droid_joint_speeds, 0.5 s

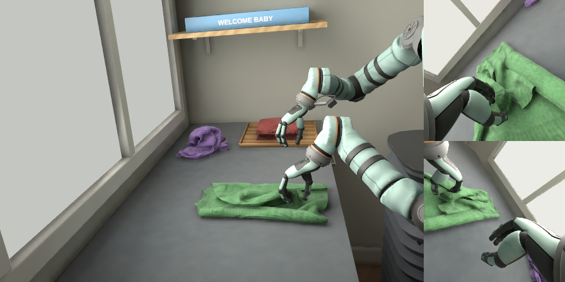R joints 37 45 -37 125 64 -96 68, 444 -128 891, 1 0 -100, 91 42 1, 26, tips 13 20 104, 18 59 106, 3 59 105. L joints 25 15 -40 114 32 -119 96, 432 77 811, 0 0 -100, -99 -17 0, 29, tips 13 -19 105, 18 -60 105, 4 -60 105. Torso joints 250. Base. Camera 438 987 1290, 21 -92 -32, -98 -19 -9

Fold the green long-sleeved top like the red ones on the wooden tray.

[0.02, -0.16, -0.14, 0.04, -0.12, -0.14, 0.17, 0.60, 0.000, 0.000, 0.000, 0.000, 0.000, 0.000, 0.000, 0.000, 0.000, 0.04, 0.10, 0.11, 0.24, 0.31, -0.10, -0.25, 0.50, 0.000, 0.003, 0.000, 0.000, -0.003, 0.000, 0.000, -0.003, 0.000, 0.001, 0.000, 0.000, 0.000]
